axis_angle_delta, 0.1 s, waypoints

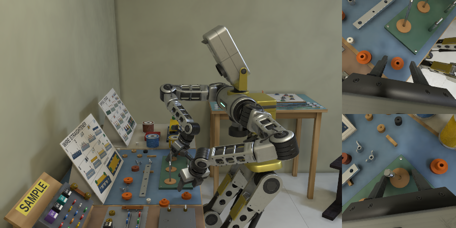R 353 -90 28, 45 -36 -82, -64 -77 0, 68. L 340 284 53, 21 -53 -82, -93 -36 0, 61. Base. Camera 555 1540 733, -12 -95 -28, -99 13 -2

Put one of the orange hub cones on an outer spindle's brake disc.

right position: 0.0 0.0 1.4; rotation: -0.34 0.51 0.79 0.7
left position: 0.1 -0.1 -1.0; rotation: -0.26 0.56 -0.79 0.6
base: 0.0 0.0 0.0
